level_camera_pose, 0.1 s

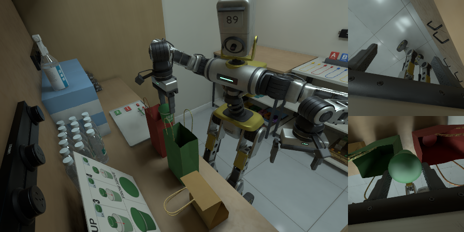R -59 367 590, 1 100 0, -53 0 85, 62. L 353 502 397, 0 100 0, -95 0 32, 110. Base. Camera 1574, -5 57 82, 100 9 0
R485592398501600500447500585062 L588625349500600500405500532110 B500500500

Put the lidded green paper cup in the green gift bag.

R492592386501600500447500585056
